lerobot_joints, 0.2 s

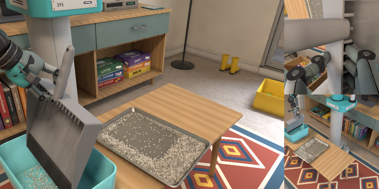R joints 46 78 73 -46 47 76, 462 -220 301, 7 63 -77, -3 -77 -63, 0, tips 0 -8 121, 19 6 123, 0 5 122, -19 4 122. Camera 961 -445 578, -59 64 -48, 72 70 4
{"j1.pos": 46.1, "j2.pos": 77.8, "j3.pos": 72.9, "j4.pos": -45.6, "j5.pos": 47.0, "j6.pos": 76.4, "grip.pos": 0, "thumb_x.pos": 0.0, "thumb_y.pos": -7.6, "thumb_z.pos": 120.8, "index_x.pos": 19.3, "index_y.pos": 6.1, "index_z.pos": 123.2, "middle_x.pos": 0.0, "middle_y.pos": 5.0, "middle_z.pos": 122.5, "ring_x.pos": -19.3, "ring_y.pos": 3.7, "ring_z.pos": 122.0}

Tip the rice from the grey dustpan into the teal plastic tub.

{"j1.pos": 46.1, "j2.pos": 77.6, "j3.pos": 73.2, "j4.pos": -45.4, "j5.pos": 46.8, "j6.pos": 76.2, "grip.pos": 0, "thumb_x.pos": 0.0, "thumb_y.pos": 9.6, "thumb_z.pos": 111.7, "index_x.pos": 19.3, "index_y.pos": -10.7, "index_z.pos": 113.3, "middle_x.pos": 0.0, "middle_y.pos": -8.5, "middle_z.pos": 115.1, "ring_x.pos": -19.3, "ring_y.pos": -7.4, "ring_z.pos": 115.9}
